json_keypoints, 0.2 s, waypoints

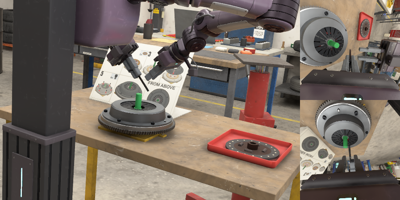R 358 -43 1011, 0 71 -71, -100 0 0, 24. L 353 17 1010, 0 -70 -71, 0 -71 70, 5. Base. Camera -891 -815 1296, 83 51 -24, 54 -84 9
{"right": {"points": [358.1, -127.2, 1096.4, 380.0, -42.6, 1011.3, 336.4, -42.5, 1011.3]}, "left": {"points": [352.3, 100.8, 1095.2, 352.7, 7.5, 1018.7, 352.8, 25.6, 1000.9]}, "base": [0.0, 0.0, 0.000]}

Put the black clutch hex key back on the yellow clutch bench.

{"right": {"points": [357.2, -112.1, 1079.0, 380.1, -27.0, 994.7, 336.5, -26.4, 994.7]}, "left": {"points": [352.5, 101.0, 1095.2, 352.8, 9.6, 1016.8, 352.9, 23.8, 1002.8]}, "base": [-0.1, -0.1, 0.000]}
